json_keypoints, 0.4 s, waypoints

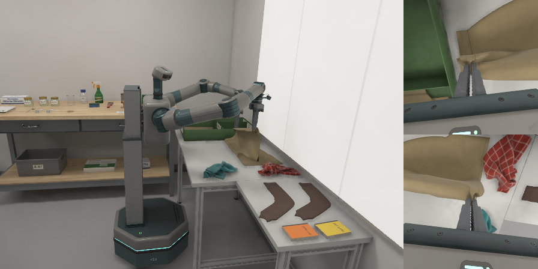R 662 -254 1033, -1 0 -100, 0 -100 0, 3. L 680 136 920, 0 -1 -100, 0 -100 1, 6. Base. Camera -44 -1868 1536, 21 93 -31, 98 -20 4
{"right": {"points": [663.4, -254.7, 1153.1, 662.4, -242.7, 1033.1, 662.5, -266.0, 1033.1]}, "left": {"points": [680.6, 136.8, 1039.9, 680.3, 122.8, 920.0, 680.2, 149.0, 919.8]}, "base": [0.0, 0.0, 0.000]}

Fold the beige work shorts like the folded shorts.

{"right": {"points": [660.7, -255.7, 1153.5, 661.1, -245.7, 1033.5, 661.0, -265.7, 1033.5]}, "left": {"points": [678.6, 137.0, 1040.1, 678.5, 123.2, 920.1, 678.5, 150.3, 920.0]}, "base": [-1.0, 0.1, 0.000]}
